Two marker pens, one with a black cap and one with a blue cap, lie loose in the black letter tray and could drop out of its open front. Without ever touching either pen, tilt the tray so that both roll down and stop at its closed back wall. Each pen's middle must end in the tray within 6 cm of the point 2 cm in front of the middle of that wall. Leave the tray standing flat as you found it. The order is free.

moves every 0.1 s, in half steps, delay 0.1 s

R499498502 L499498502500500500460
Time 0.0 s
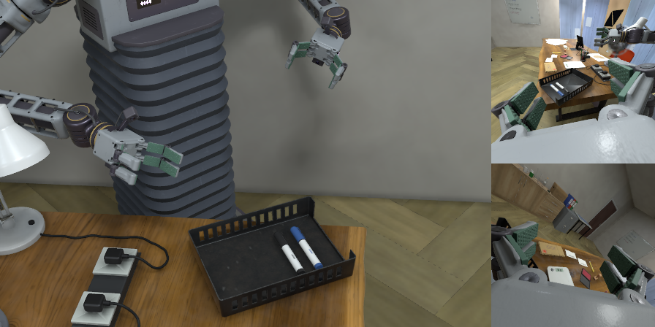C535 R451674491577509437445458428112e316662570 L535679597461516409412465532112e526658744

L497500497501502498460
L497506486502506493460
R498496500 L493516473505512486460
L493526463508516482460
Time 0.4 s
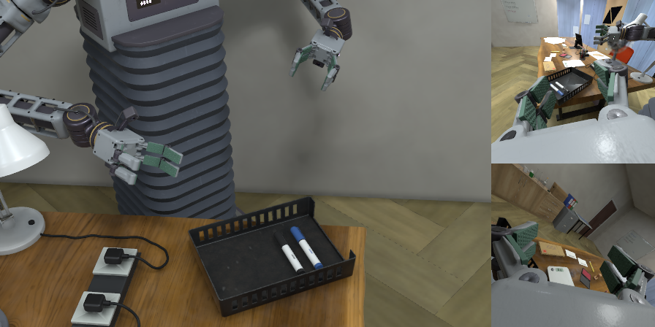C535 R451674491577509437445458428112e316661570 L535681594457520412412468535059e531657740

L492528459509518479500e582470447
L493526463510518481500
L494524468508516482500e547496449
L494522468508516482500e527522450
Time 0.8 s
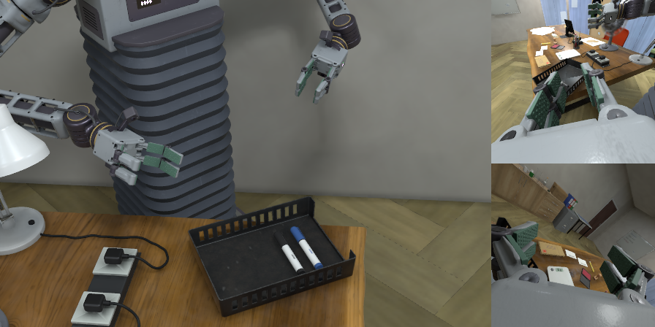C535 R451674490577509437445458428112e316661570 L534687585450531419414478545039e545654730

L492524467508516482500e517536444
L493526463509516479500e512544439
L492530459509518479500e504552431
L490534453511522477500e496562417
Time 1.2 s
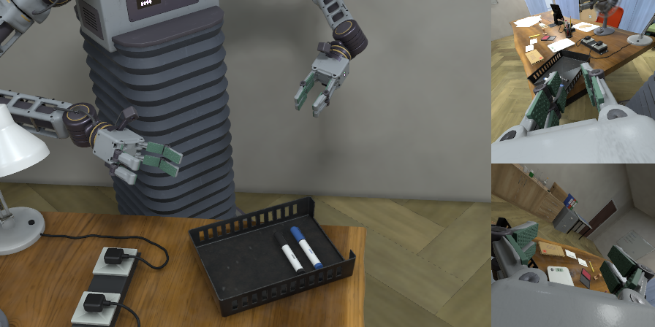C535 R451674491577509437445458428112e315661570 L532692579446542427417486553039e547660721

L489538447512524472500e491566403
L489542445513524470500e496554398
L489542447514524472500
L487542448514524472500
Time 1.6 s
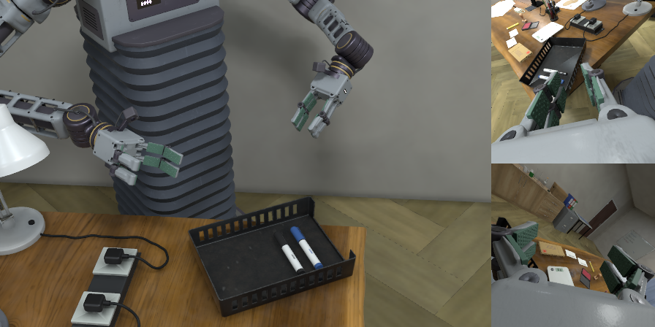C535 R451675490577509437445458428112e316661570 L530701567443558441426495567039e546672703

L488544450511524470500
L488544451511526470500
L488544451514526472500
L486546452514524472500
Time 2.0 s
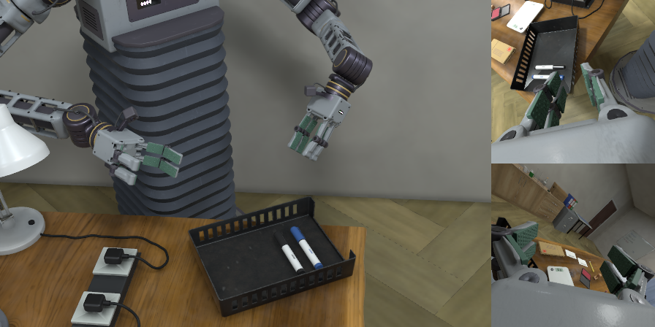C535 R451674491577509437445458428112e315661570 L527713555448575460442503581039e548674678

L485548456512522472500
L487546462510522473500
L487542470508520475500
L487536479507518480500
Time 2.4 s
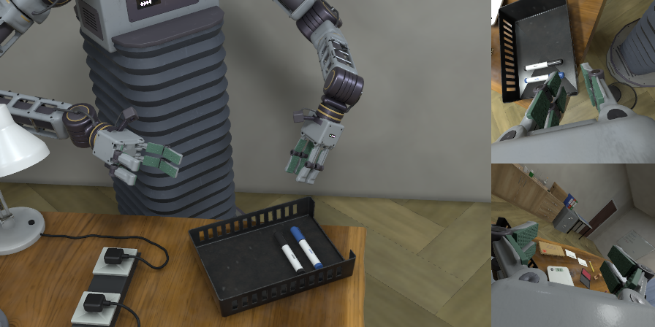C535 R451674490577509437445458428112e315661570 L525722547456586473455505589039e547674665

L488530486506514484500
L492520494503508489500
L495512497502504493500
hold
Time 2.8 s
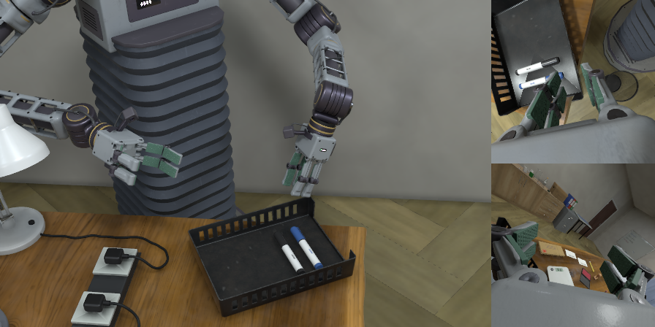C535 R450674490577509437445458428112e315661570 L523728544464591481464505593039e545673656

hold
hold
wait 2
L501494504
L501494506
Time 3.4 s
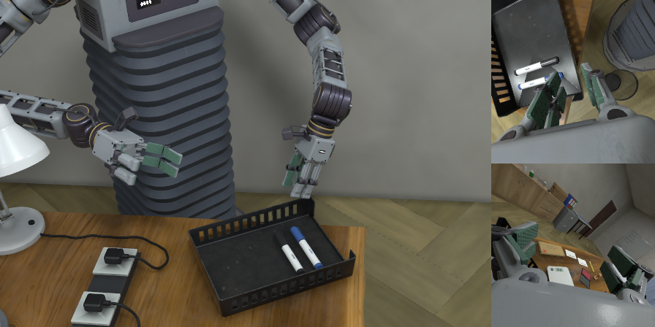C535 R450674490577509437445458428112e315661570 L523729543464591481464505593039e544673655

hold
hold
hold
L494510499
L487524499
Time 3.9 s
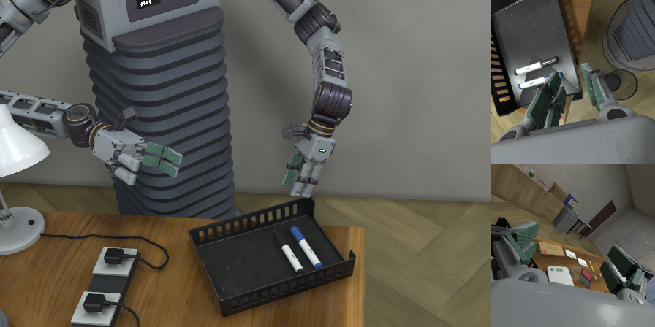C535 R451674490577509437445458428112e315661570 L523728544464591481464505593039e544673655

L481538497
L480544495
L480548495500502500500
L480542495
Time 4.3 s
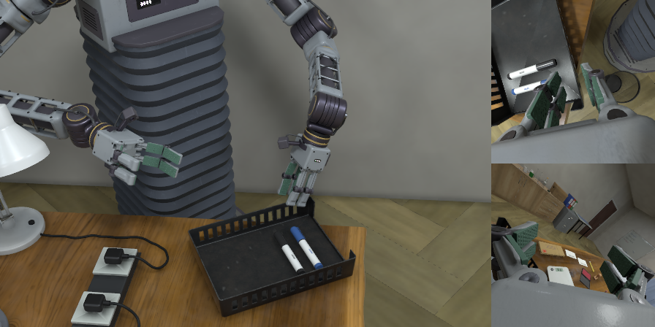C535 R450674490577509437445458428112e315661570 L519736543464591481464505593039e542675654

L485532498
L491520498
L498508500
hold
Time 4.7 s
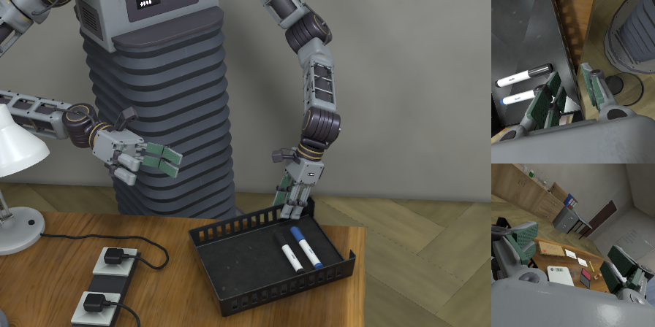C535 R450674490577509437445458428112e315661570 L516744541464591482465505594039e538677652

hold
L500498502498500500461
hold
hold
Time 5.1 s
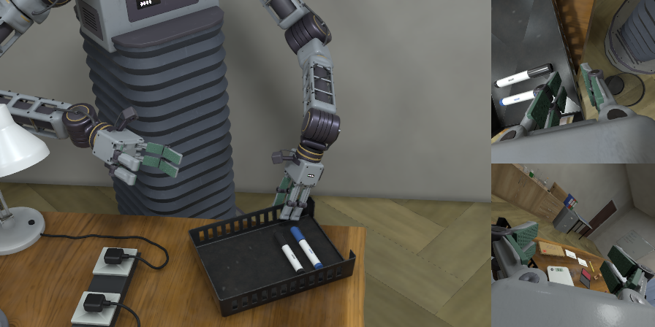C535 R450674490577509437445458428112e315661570 L516744541464591481465505594024e538677652

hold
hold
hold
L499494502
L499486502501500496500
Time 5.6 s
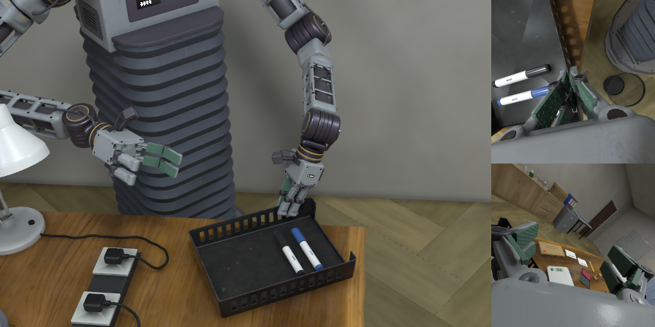C535 R450674490577509437445458428112e315661570 L516744541463591481465505594003e538677652

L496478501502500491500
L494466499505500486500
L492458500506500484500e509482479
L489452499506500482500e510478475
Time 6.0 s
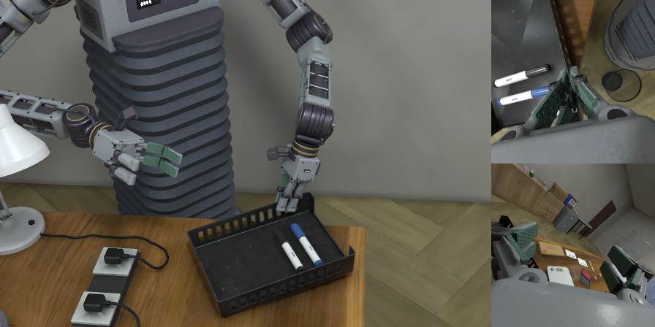C535 R451674490577509437445458428112e315661570 L515739541470594484465505594003e539676651

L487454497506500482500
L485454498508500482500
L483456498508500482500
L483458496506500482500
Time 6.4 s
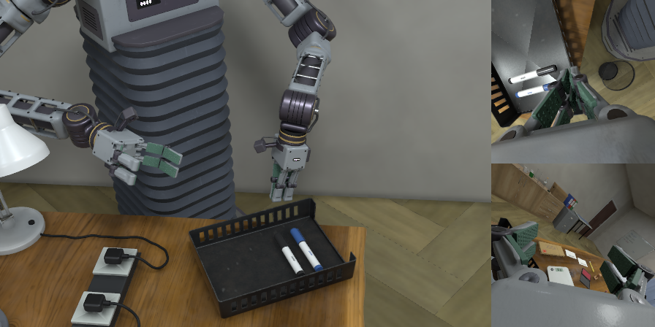C535 R451674490577509437445458428112e315661570 L512729540485598489466505594000e540672645

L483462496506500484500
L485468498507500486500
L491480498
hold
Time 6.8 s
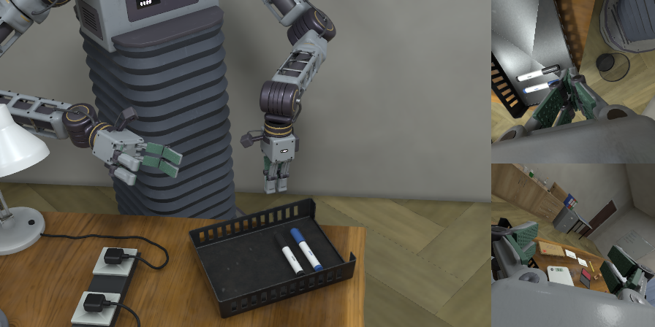C535 R450674490577509437445458428112e315661570 L509723538495600493466505594000e539670640

hold
L501496504500500500538
hold
hold
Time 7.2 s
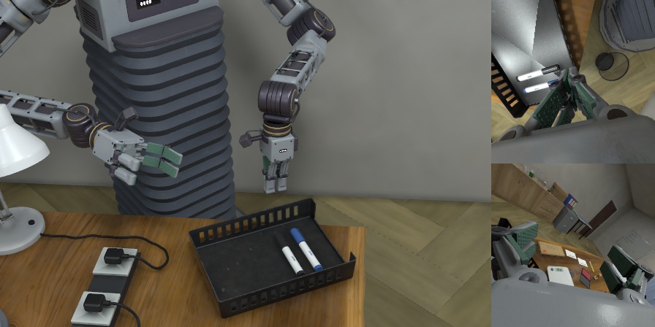C535 R451674490577509437445458428112e315661570 L509723538495600493466504594011e539669639

hold
L500498502
hold
L505500505499500502500
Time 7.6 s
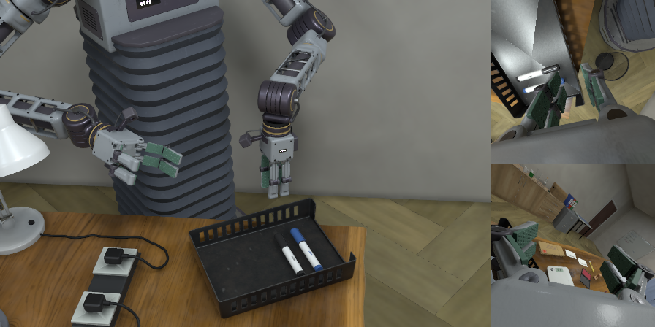C535 R450674490577509437445458428112e315661570 L509723538495600494466504594038e539669639

L518504508498500507500
L534510512495500512500
L545516516493500514500
L549522517494502516500
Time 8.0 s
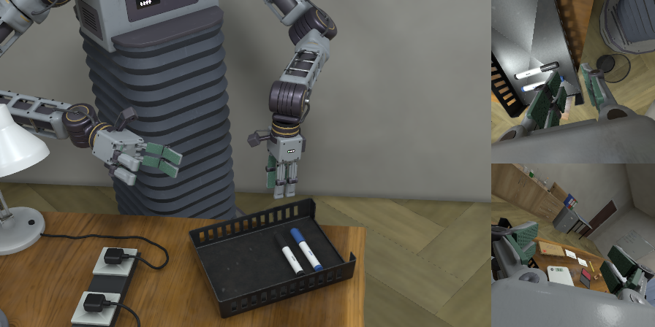C535 R450675490577509437445458428112e315661570 L513725540489599491466505594038e540670642

L547528515494502518500
L533536510492500518500
L511546501492500518500
L488552495492500518500
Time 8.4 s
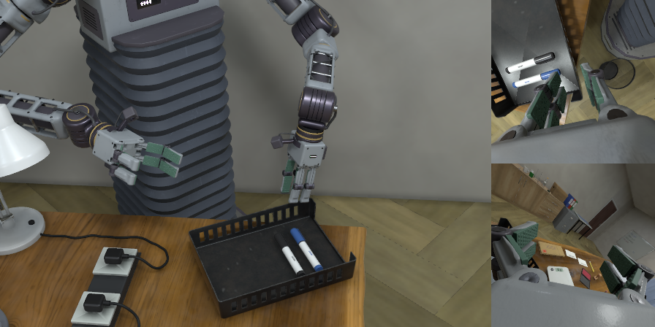C535 R451674490577509437445458428112e315661570 L521734542475596486466505594038e542673650

L482550492494500516500
L482542494493500514500
L486530495495500512500
L491518498496500507500
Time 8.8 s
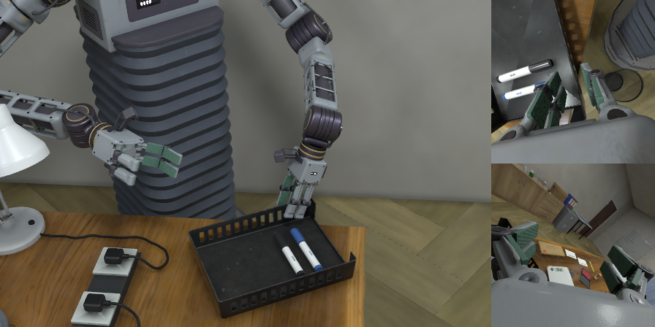C535 R450675490577509437445458428112e315661570 L518743540465592482466505594038e538676650

L496506501
hold
hold
L500496502500500500462
